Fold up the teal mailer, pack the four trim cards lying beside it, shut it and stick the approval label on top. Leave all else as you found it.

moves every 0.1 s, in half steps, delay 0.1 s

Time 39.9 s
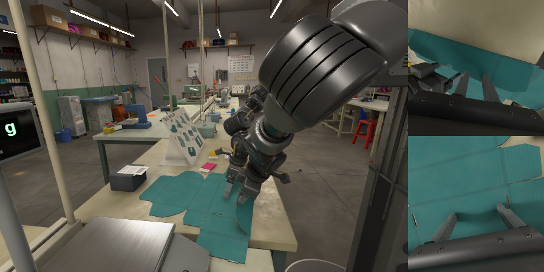C516 R519613430474596508528500596092e563522478 L527598396481587545463536414036e530501313

L457486473499490492500
L452488473501458474500
L450492472503422457500
L449492476504398447500e492488506
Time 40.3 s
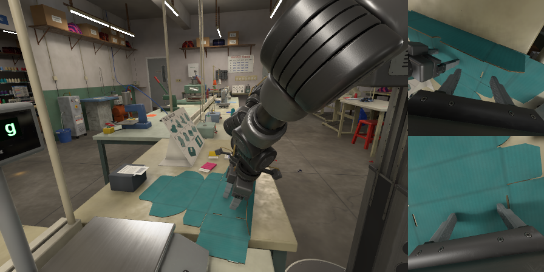C516 R519613430474596508528500596092e563522478 L517594390483589541491540409066e530495309

L450492477502392446500e489488512
L449492479501390450500e488492516
L448494478500388452500e491500519
L448500480499386453500e489504528
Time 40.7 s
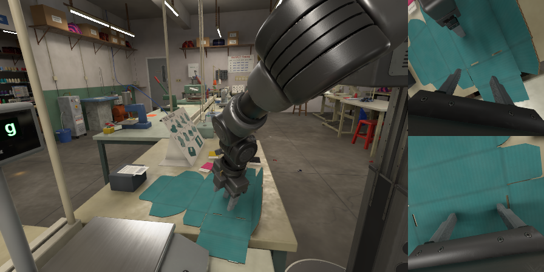C516 R519613430474596508528500596092e563522478 L509593386487594533558534426066e528494311

L448506486497388458500
L449514495493390462500
L449520500494390465500
L455526508492394469500
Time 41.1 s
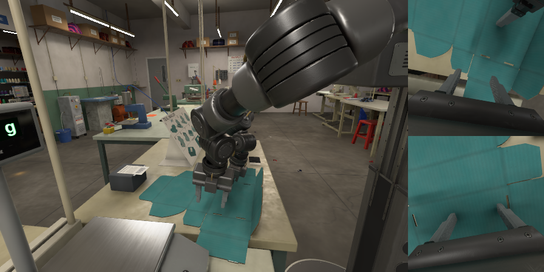C516 R519613430474596508528500596092e563522478 L498595383493597522600508497066e526497320

L464532511491396474500
L468534515490400478500e493528574
L472534513489404479500
L475534513489410482500
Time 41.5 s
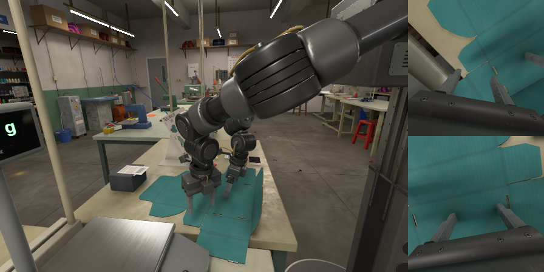C516 R519613430474596508528500596092e563522478 L492601386498599513579494561066e524503334

L481534510489416485500
L485534508491428489500
L486532507491440492500
L492530503493464496500
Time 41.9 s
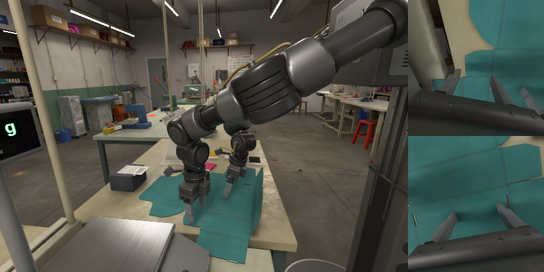C516 R519613430474596508528500596092e563522478 L489607387502600507539493592066e526508346

L493526502
L494522500
L496518502
L497512500
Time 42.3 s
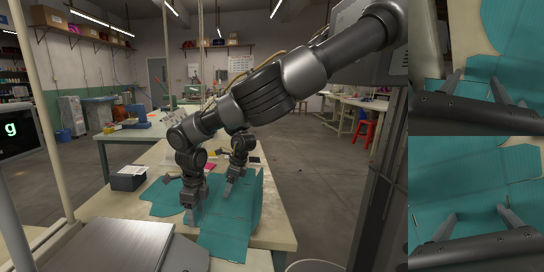C516 R519613430474596508528500596092e563522478 L488611388502600505533495594066e526510351

L499510501
L499510501
L499510501
L497508500
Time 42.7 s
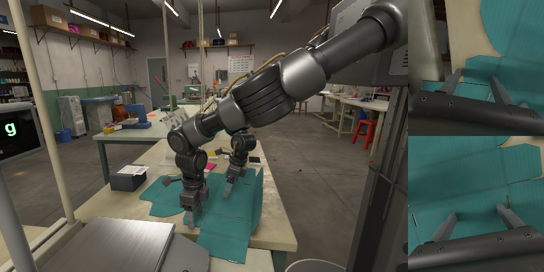C516 R519613430474596508528500596092e563522478 L488613388502600505533495594066e527511353

hold
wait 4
L499500499
hold
hold
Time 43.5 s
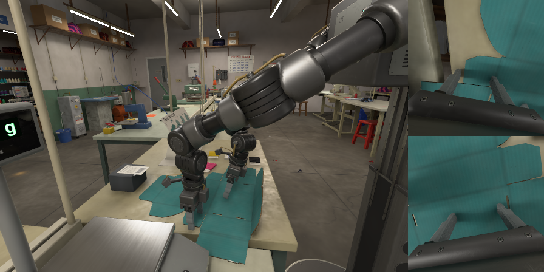C516 R519613430474596508527500596092e563522478 L488613388502600505533495594066e527511353

hold
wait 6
L500502506
L504504511501502499500
L505504512
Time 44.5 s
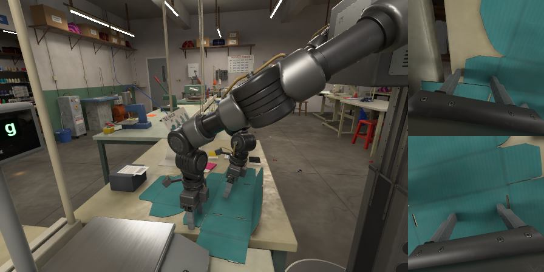C516 R519613430474596508527500596092e563522478 L488613389502600505534495594066e527511354

L505502510
L503502508
hold
L502502507
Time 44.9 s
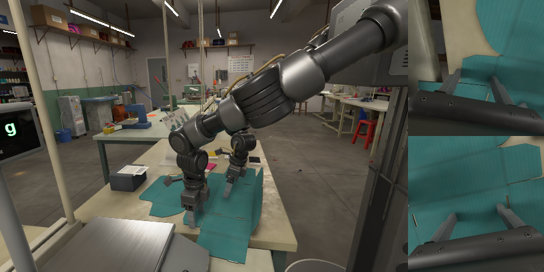C516 R519613430474596508527500596092e563522478 L489614389502600505534495594067e527512354

hold
hold
L502500507505500510500
L502498507508500518500
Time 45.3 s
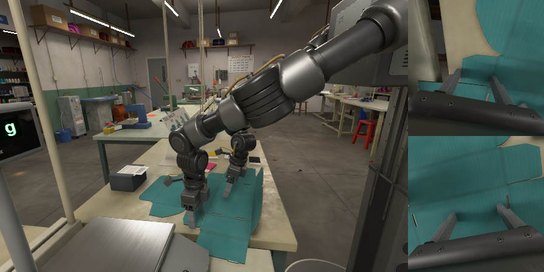C516 R519613430474596507527500596092e563522478 L489614389500600505534496594067e528512352

L502498507511500523500
L502498507513500522500
L502498507512498519500
L503496508515498516500
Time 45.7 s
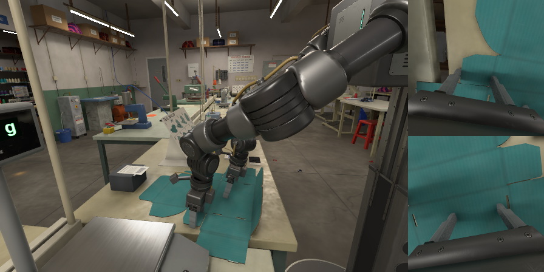C516 R519613430474596508528500596092e563522478 L489613389484598511534495594067e530514337

L502494507520494507500
L501492508528490498500
L500490506534490492500
L500488506536494489500
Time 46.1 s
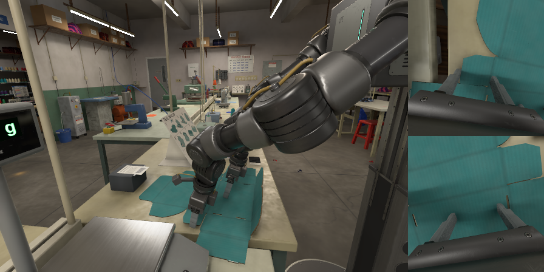C516 R519613430474596508528500596092e563522478 L488612389480595522530484594067e533516330

L502488504538498488500
L502488504538500488500
L500488503538500488500
L500488503535500488500
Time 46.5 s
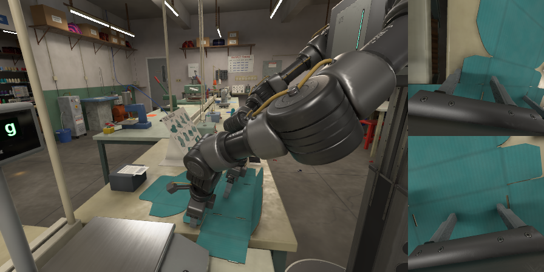C516 R519613430474596508528500596092e563522478 L488609389487587547526458587067e537517320

L500488503531500490500
L502488504525500493500
hold
L499496504507500498500
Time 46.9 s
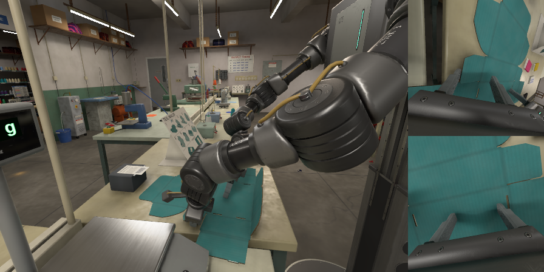C516 R519613430474596508528500596092e563522478 L488607389490579560524443579066e539518318

hold
hold
hold
L501490511490500502460e490488496
